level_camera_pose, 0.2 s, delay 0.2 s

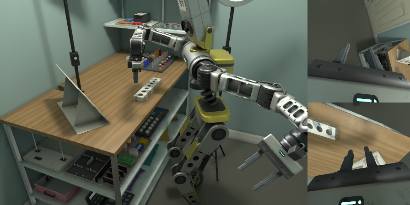R -104 574 1292, -6 100 7, 14 8 -99, 31. L 265 518 500, -71 70 -9, -50 -41 76, 50. Base. Camera 1606, 0 49 87, 100 0 0
R474644573494600507514508401031 L566629375429570491450459576050 B500500500

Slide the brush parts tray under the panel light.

R478648598492599513495512401031
